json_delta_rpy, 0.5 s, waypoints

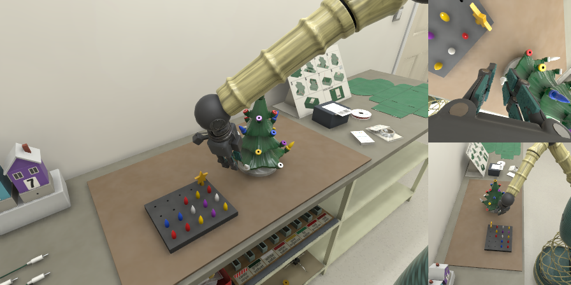R 670 57 992, 25 -36 -90, 53 -73 43, 25. Base. Camera 126 377 1466, 76 -37 -54, -47 -88 -5

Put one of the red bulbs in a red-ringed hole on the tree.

{"arm": {"position": {"x": 10.5, "y": 125.7, "z": -6.2}, "rotation": {"roll": 15.1, "pitch": 10.6, "yaw": 1.5}}, "base": {"forward": 0.1, "left": 0.0, "turn_left": 0.0}}
